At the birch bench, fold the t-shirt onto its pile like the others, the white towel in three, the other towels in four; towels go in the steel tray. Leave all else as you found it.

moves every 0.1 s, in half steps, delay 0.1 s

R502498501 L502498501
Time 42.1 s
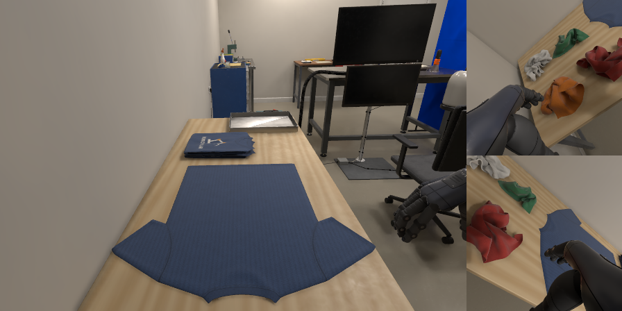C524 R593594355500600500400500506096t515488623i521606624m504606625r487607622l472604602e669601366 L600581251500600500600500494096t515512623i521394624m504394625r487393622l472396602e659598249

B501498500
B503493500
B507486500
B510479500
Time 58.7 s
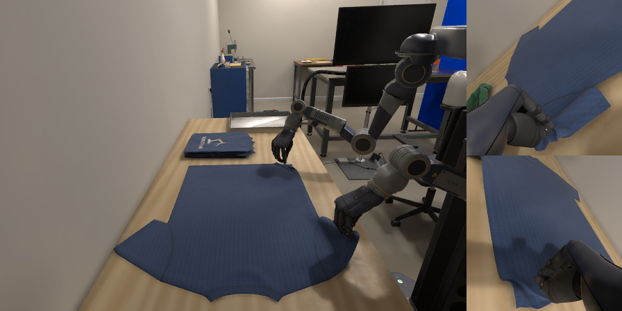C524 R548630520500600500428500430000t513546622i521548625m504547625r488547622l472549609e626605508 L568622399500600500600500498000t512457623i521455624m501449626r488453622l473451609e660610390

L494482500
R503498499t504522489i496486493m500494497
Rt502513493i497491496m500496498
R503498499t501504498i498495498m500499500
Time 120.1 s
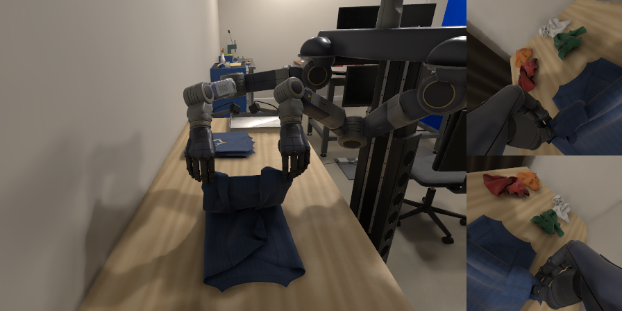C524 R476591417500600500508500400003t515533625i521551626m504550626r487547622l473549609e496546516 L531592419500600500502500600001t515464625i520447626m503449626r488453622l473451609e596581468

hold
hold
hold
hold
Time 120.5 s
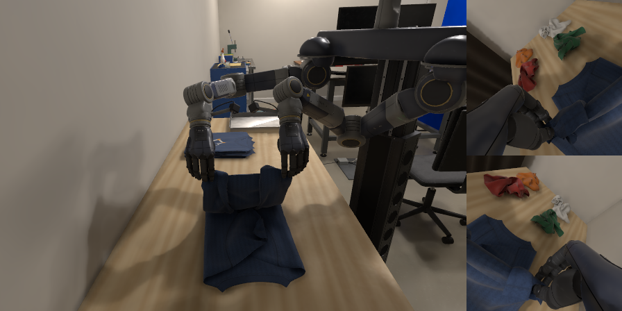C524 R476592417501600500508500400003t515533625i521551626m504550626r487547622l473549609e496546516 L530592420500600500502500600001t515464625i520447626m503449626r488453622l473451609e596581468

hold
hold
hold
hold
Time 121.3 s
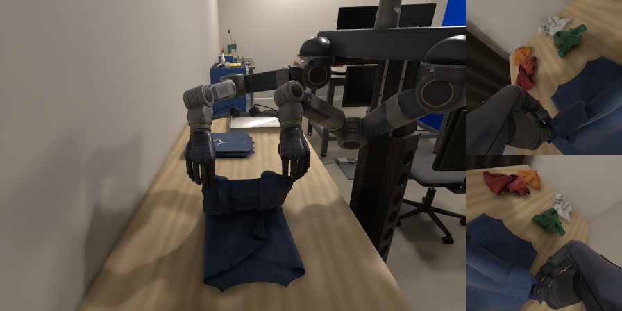C524 R476596413500600503507503400003t515533625i521551626m504550626r487546622l473549609e496548509 L530596415500600503501497600001t515464625i520447626m503449626r488453622l473451609e595583466

R502536460506500500500 L500536459506498500500
R503536462507500503500 L502536460506498500500
R503536462507502503500 L503536460506498500500
R503536462506502502500e505506446 L503538462506498500500
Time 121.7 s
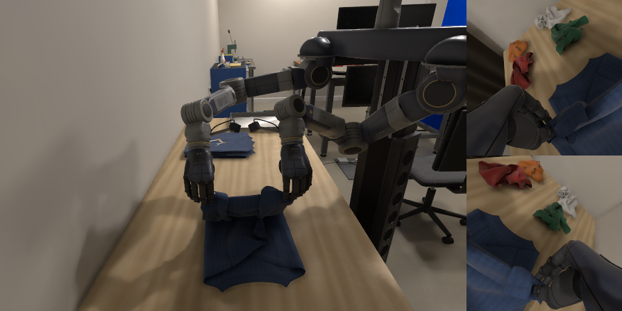C524 R476605404500600508507508401003t515533625i521551626m504550626r487546622l473549609e496550497 L530605406500600508500492600001t515464625i520447626m503449626r488453622l473451609e593586461

R502540464506500500500e509506447 L502540464506498500500
R503542467506500500500e511510446 L501542466506498500500
R504544469506502500500 L504544469506498500500
R503544471506502502500 L504546469506500500500e495508487
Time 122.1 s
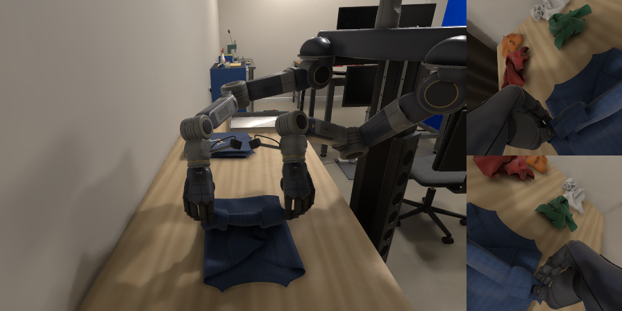C524 R476614396500599513506513401003t515533625i521551626m504550626r487546622l473549609e499552486 L530614399500599513498487599001t514464625i520447626m503449626r488453622l473451609e592588458

R503544471506502502500 L503546471506500500500
R503546471506502500500 L503544471508498501500
R504544469506500500500 L505546472508498501500
R505542472506500502500 L504542474506500500500
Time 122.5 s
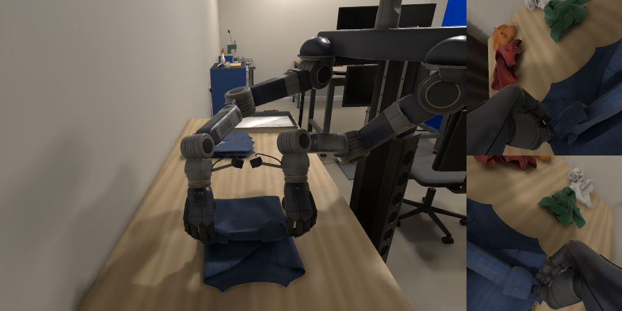C524 R476624390500598518505518402003t515533625i521551626m504550626r487546622l473549609e504556474 L530624393500598519498481598001t514464625i520447626m503449626r488453622l473451609e591590454

R504526484 L502526484
R502506496502502501500
hold
R503496503499500502500
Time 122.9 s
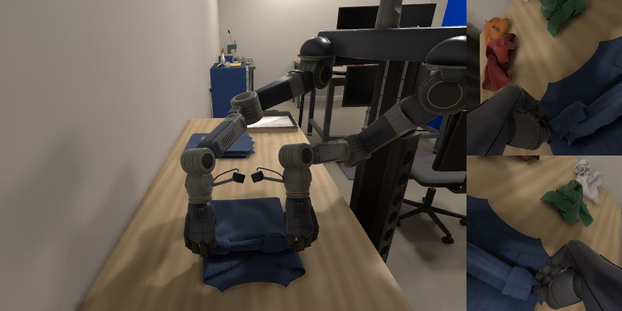C524 R476629387500598521504521402003t515533625i521551626m504550626r487546622l473549609e507557469 L530629390500598521498479598001t515464625i520447626m503449626r488453622l473451609e591591453

hold
hold
hold
hold
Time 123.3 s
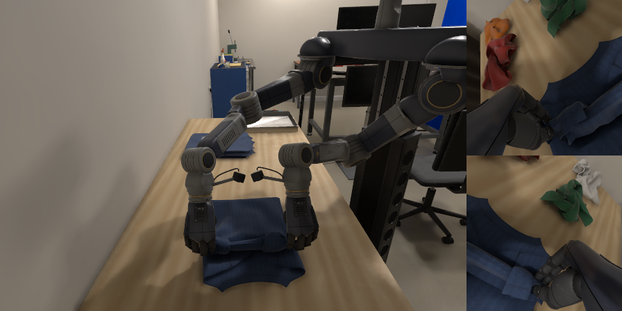C524 R476629387499598521504521402003t515533625i521551626m504550626r487546622l473549609e506557470 L530629390500598521498479598001t515464625i520447626m503449626r488453622l473451609e591591453

hold
L502498501
R504496502
L502498501
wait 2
R503508493 L503506493
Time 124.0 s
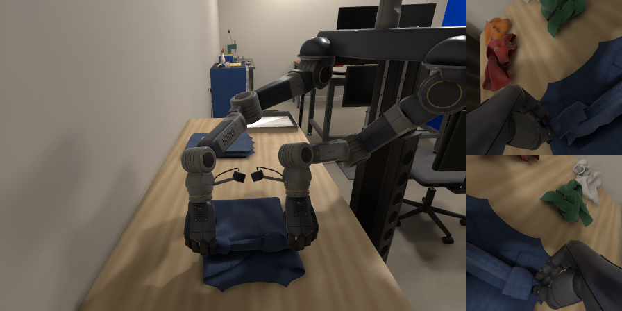C524 R476629387499598521504521402003t515533625i521551626m504550626r487546622l473549609e506557470 L530629390500598521498479598001t514464625i520447626m503449626r488453622l473451609e591591453

R504514486501500498500 L504514486500498500500
R504510491 L505512489
hold
hold
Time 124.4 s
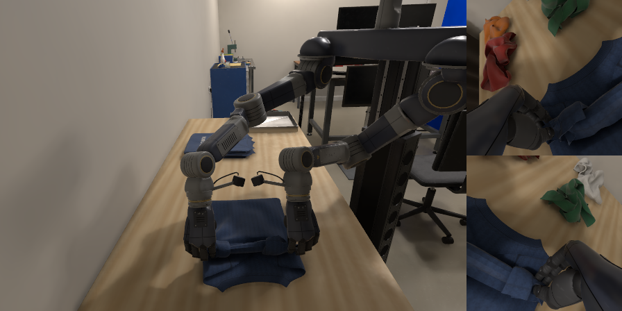C524 R476631385500598521504521402003t515533625i521551626m504550626r487546622l473549609e509557466 L530631388500598521497479598001t515464625i520447626m503449626r488453622l473451609e591592452

hold
L502498501
hold
R503500499t501511497i499496499m500499499r500504500l499503501 L501500498t501489496i500503498m501502498r499496500l499497501
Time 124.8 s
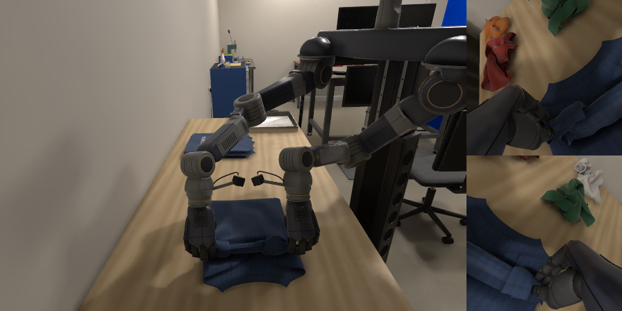C524 R476631386500598521504521402003t515533625i521551626m504550626r487546622l473549609e509557466 L530631388500598521497479598001t515464625i520447626m503449626r488453622l473451609e591592452

R503500497t500498499i500510501m500511500r499518502l496515502 L502500496t501503499i501490501m501489500r499487502l497487502
R506498496497500501500t500484500i500525501m500524502r498528502l497527501 L502498494t500519500i501478501m501475500r498471501l498474502
R504498495t500478500i500528499m500532501r500531499l501526500 L502498494497500501500t500525500i500476500m501473500r499472500l501470500
R503498497t500480500i500523499m500522499r501521498l502519499 L502498494t500522500m500481499r501481499l501480499
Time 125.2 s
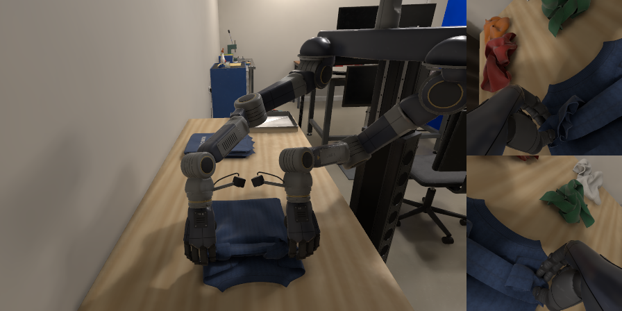C524 R476631384499598520504520402036t515521625i521572627m504572628r486572624l470573611e509558465 L530631387499598520497480598035t515478625i521429626m504428627r486429623l470427612e590592451

R504498495t500490499i500511498l501511498 L502498494t500511499i500489499m500490499r502491499l502492498
R504498495497500501500l501507498 L502498494498500499500r501494499l501495498
R504498495t500499500l501504499 L502500494
R503498497 L502500494497502501500
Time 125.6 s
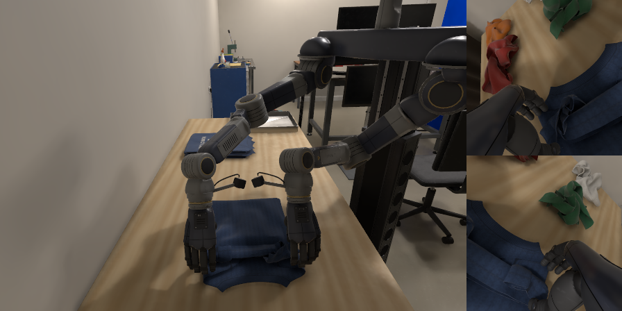C524 R476631383499598519504519402056t515511624i521583625m504582626r487583622l472584609e510558464 L530631385500598519497481598056t515489624i521418625m504418626r487418622l472417609e590592451

R504496495497498501500 L502500496r500499500
R502496494496500500500 L500498494497500501500
R503496493494500500500 L502496490496500500500
R505494489494500500500 L504494486492500499500
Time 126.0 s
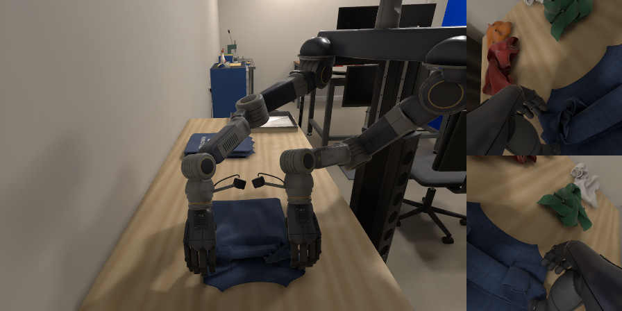C524 R476631381499599516505516401057t515511624i521583625m504582626r487583622l472585609e511558463 L530631384499599517498483599056t515489624i521418625m504418626r487417622l472416609e591593450

R504492486491500501500 L502492484489500500500
R504488484489500500500 L502490484489500500500
R504484486489500500500 L504484486489500500500
R504472491489500500500 L502472490489500500500
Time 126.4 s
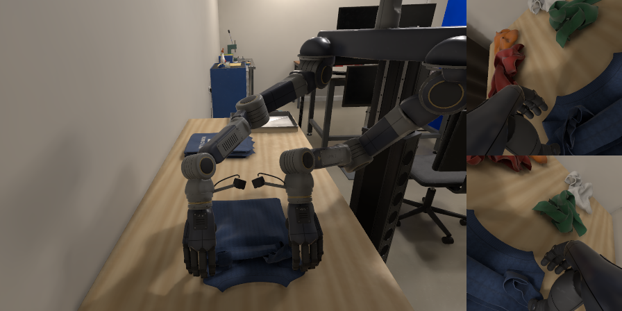C524 R477629377499600509505509401057t515511624i521583625m504582626r487583622l472585609e511558464 L531628380500600509498491600056t515489624i521418625m504418626r487417622l472416609e591594449

R503456497489498500500e478486528 L502458496491500501500e492490508
R503442503491498501500 L502446501491502501500e489486511
R501438507491498501500 L502438505491502501500e489486511
R502450505494498500500 L502450505494502500500
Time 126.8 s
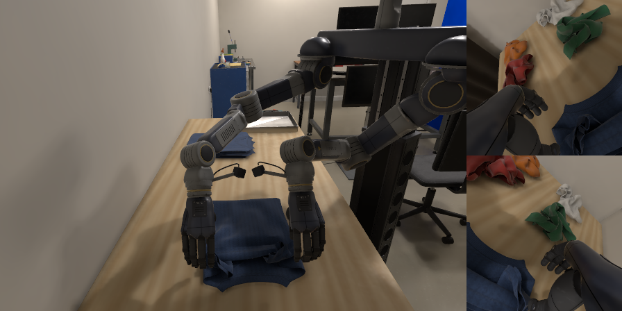C524 R476618377499600502506502400057t515511624i521583625m504582626r487583622l472585609e505555471 L531617379500600502499498600056t515489624i521418625m504418626r487417622l472416609e590592451

R503476503
L503496499
hold
L503498499499500502500
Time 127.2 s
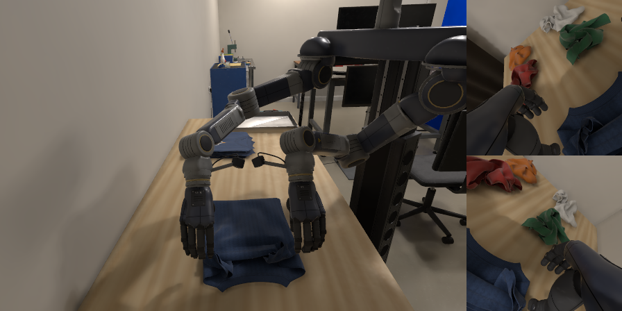C524 R476615377499600501506501400057t515511624i521583625m504582626r487583622l472585609e504554472 L531615379500600501499499600056t515489624i521418625m504418626r487417622l472416609e589591452

L502498501
hold
R504498521 L500500522
R502498557498500499500 L498498558
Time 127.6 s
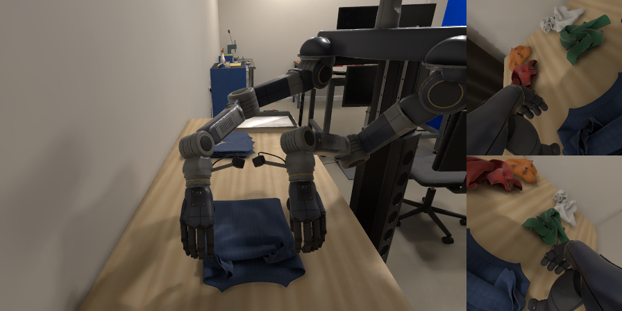C524 R477615378499600501507501400057t515511624i521583625m504582626r487583622l472585609e503554475 L530615381499600500499500600056t515489624i521418625m504418626r487417622l472416609e590591452

R499496586 L498496584500502500500
R498494592e478508595 L497496592
R501496591500498500500e485502589 L497496590500502500500
R500498589 L498498588501502498500
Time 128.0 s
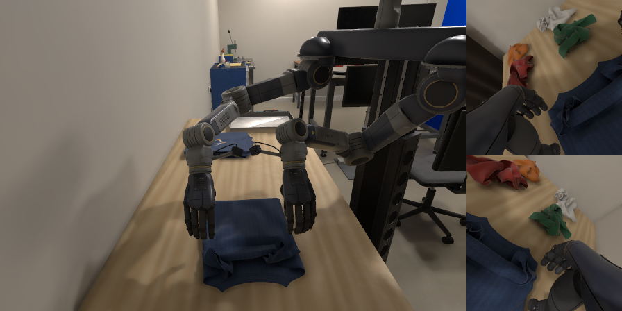C524 R476614398499600499507499400057t515511624i521583625m504582626r487583622l472585609e498556496 L529614400499600500500500600056t515489624i521418625m504418626r487417622l472416609e597591458

R501498587 L496498587501502498500e518486529
R501498587 L496498587e516484528
R501498587501498498500 L498500588500502500500e516486524
R501504587 L498504588e513488521
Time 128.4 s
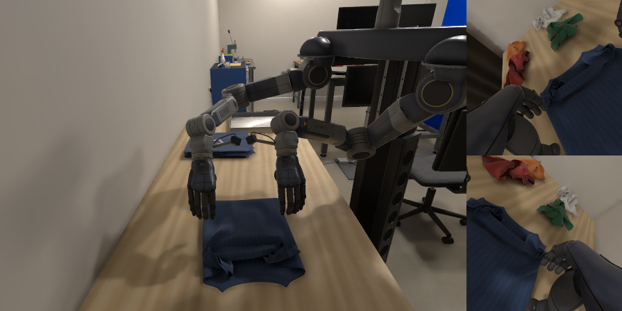C524 R475614417499600499508499400057t515511624i521583625m504582626r487583622l472585609e498557515 L528614419500600500502501600056t515489624i521418625m504418626r487417622l472416609e602589464

R500514584 L498512584e512488518
R499522582 L499522582e510488517
R501528581 L499530580
R501534581 L500534578
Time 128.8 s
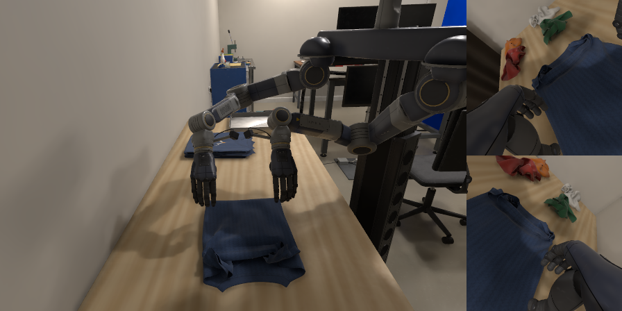C524 R475619435500600499508499400057t515511624i521583625m504582626r487583622l472585609e504561530 L527619438500600499502501600056t515489624i521418625m504418626r487417622l472416609e604587467

R501528561e524514540 L501526561
R502512527 L501512529
hold
L502500496
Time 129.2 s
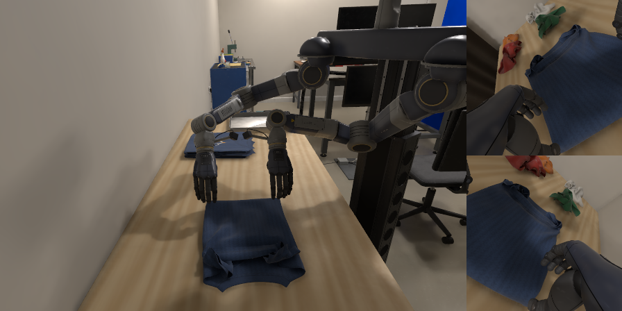C524 R474622444500600499508499400057t515511624i521583625m504582626r487583622l472585609e507563536 L526622446500600499502501600056t515489624i521418625m504418626r487417622l472416609e605585468

hold
R502498501
L502498501500502500500
R500498500
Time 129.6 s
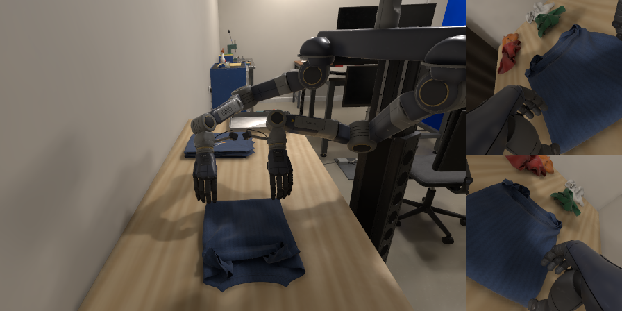C524 R474622444500600500508500400057t515511624i521583625m504582626r487583622l472585609e507563536 L526622446500600500503500600056t515489624i521418625m504418626r487417622l472416609e605585468

hold
R503498499
hold
L504500500
R504502502498500499500t500504500i500496500m500496499r500496500l500496500 L504502502t500496500i500504500m500503500r500504500l500504500
